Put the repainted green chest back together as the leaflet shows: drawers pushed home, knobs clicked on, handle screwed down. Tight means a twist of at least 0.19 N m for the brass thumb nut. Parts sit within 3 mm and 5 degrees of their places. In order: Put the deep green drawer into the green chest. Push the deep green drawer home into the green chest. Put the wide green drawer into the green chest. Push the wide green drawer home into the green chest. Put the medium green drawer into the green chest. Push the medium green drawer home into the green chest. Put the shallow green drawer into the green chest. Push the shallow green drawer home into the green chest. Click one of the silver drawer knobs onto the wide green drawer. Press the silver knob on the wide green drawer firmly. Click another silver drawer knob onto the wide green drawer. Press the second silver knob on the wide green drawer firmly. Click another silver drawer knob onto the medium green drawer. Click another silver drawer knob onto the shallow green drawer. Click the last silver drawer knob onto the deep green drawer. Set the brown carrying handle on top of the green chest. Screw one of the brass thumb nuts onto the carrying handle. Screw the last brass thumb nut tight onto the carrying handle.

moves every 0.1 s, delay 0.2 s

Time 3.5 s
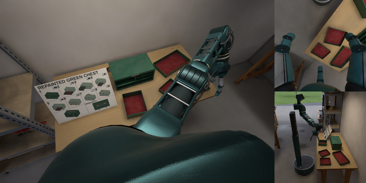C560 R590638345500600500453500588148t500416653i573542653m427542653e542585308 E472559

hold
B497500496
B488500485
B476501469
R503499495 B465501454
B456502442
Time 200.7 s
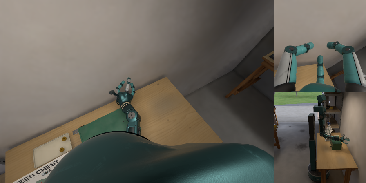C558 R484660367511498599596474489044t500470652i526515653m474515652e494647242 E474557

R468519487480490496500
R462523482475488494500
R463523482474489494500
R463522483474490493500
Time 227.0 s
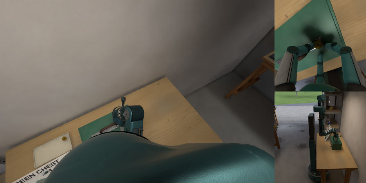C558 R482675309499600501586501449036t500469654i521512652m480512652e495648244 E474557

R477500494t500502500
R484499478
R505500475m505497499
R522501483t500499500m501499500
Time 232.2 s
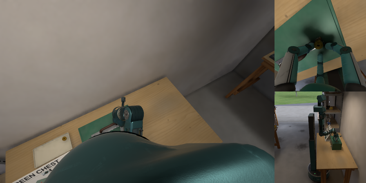C558 R481676307499600500586501449035t500471654i521512653m480512652e495648239 E474557

R477500495t500502499
R485500477
R504500475t500499501m508495497
R521501483
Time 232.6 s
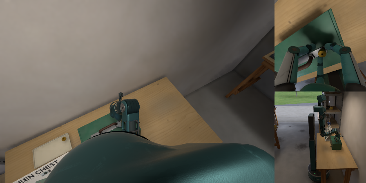C558 R475676311500600500586500449035t500477652i522513653m475514654e493647241 E474557

R523500505i491495497m501500500
R514500524i497498499
R497501528t500505498
R480501516t500507497i501500500m499500500
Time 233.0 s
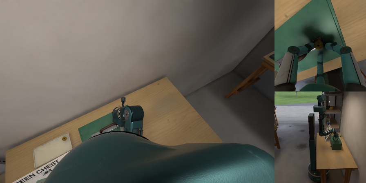C558 R481676307499600500586501449035t500471654i521512653m480511652e494647239 E474557

R476500494t500502499
R484499478m507496498
R504500476m508495497
R522501483t500499501m504498499
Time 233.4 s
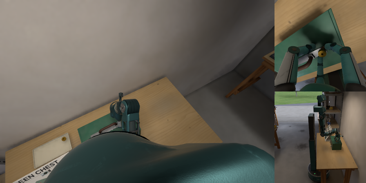C558 R475676312500600500586500449036t500477652i521512652m473516654e493647243 E474557

R524500504i491495498m501500500
R514500523i497498499m499501500
R497501528t500506498m499501500
R480501517t500507497
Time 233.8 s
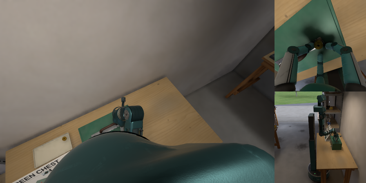C558 R481676307499600500586501449035t500471654i522513653m480511652e494648239 E474557

R476500495t500502499
R484500478
R504500475m509495498
R521501483m504497499
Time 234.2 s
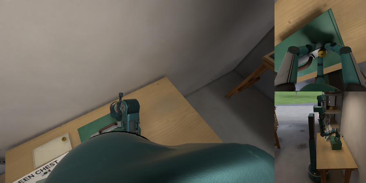C558 R475676312500600500586500449036t500477652i521512652m473516654e493647243 E474557

R523500505i491495498m501499500
R514500523t500499500i497498499m499501500
R497501528t500504499i499500500
R481501517t500507498
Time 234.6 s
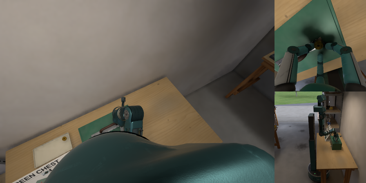C558 R481676307499600500586501449034t500472653i521512652m480511652e494648239 E474557

R477500495t500502500
R484499477m507496498
R503500475m509495498
R521501483
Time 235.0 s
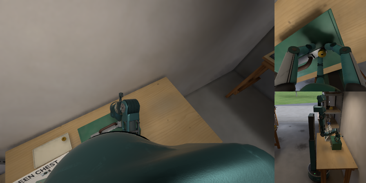C558 R475676312500600500586500449036t500476652i520512652m472516654e493647243 E474557

R524500505i491495497m501500500
R515501523
R497501528i499500500
R480501517t500507497
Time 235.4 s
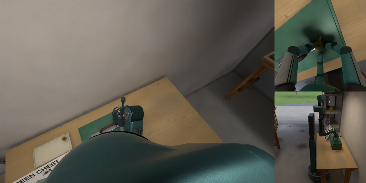C558 R481676307499600500586501449034t500472654i521512653m481511652e495647239 E474557

R477500495t500502499
R484499477m507496498
R503500475t500499501m508495498
R521501483
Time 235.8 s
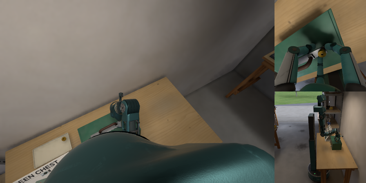C558 R475676312500600500586500449036t500477652i521512652m473516654e493647243 E474557

R524501505i491495497m501500500
R515501523
R497502528i499500500m499501500
R480502517t500507498
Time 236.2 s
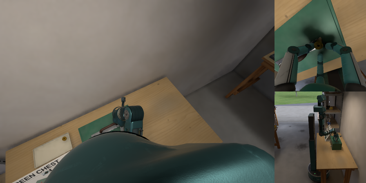C558 R481676307499600500586501449034t500472654i521512653m480511652e495647239 E474557

R477500495t500502499
R484499477m507496498
R503500476m508495498
R521501483i495497498m504498499
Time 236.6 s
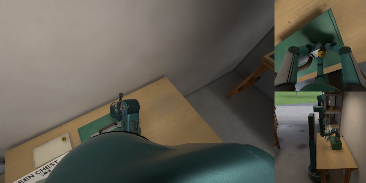C558 R475676312500600500586500449036t500476652i521512653m473516654e493647243 E474557

R523501505i491495497m501500500
R516501521
R497501523t500509498i499500500m499501500
R479500514t500507498
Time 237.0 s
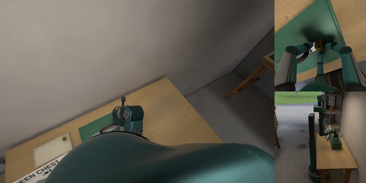C558 R482676309499600501586501448035t500470654i521512652m480511652e495648242 E474557

R475499494t500501500
R483499479501499500500m506496498
R499501486501494500500m508496498
R512501497499487500500t500499500
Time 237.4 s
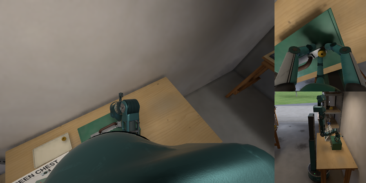C558 R475676312500600500586500449035t500478652i521512652m473515654e493647244 E474557

R513500503499484501500i491495497m501499500
R507500502499485501500i494496498m499500500
R501500501500490500500i498499499
Ri501500500
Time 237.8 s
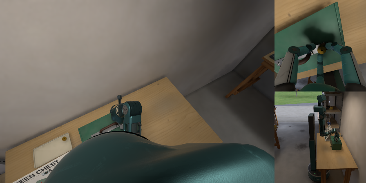C558 R478676310500600500593500463031t500476652i522513653m480511652e494647243 E474557

hold
hold
hold
R501500500
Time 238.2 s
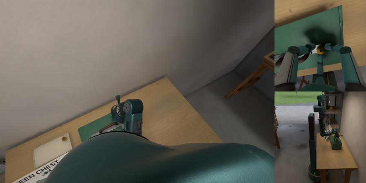C558 R479677310500600500596500471032t500475652i521512652m479512652e494647245 E474557

R502500500
R502500500
hold
R501500500
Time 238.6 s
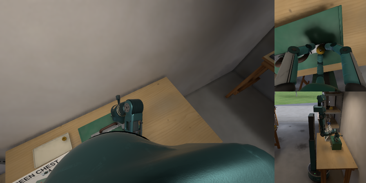C558 R479677310500600500596500471032t500475653i521512652m479512652e494647245 E474557

hold
Rt500502499
Rt500501499i496498500m504498500
R500499500
R500498500
Rt500499500i496498500m504498500
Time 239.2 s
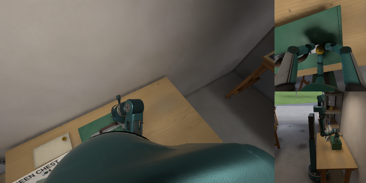C558 R479677310500600500596500471032t500475652i520512652m480512652e494647245 E474557

R500499500500501500500i496498500m504498500
R500500500500503500500i499499500m504498500
R500500500500508500500t500502499i497498498m503498498
R500500500500518500500t500511496i486492492m514492492
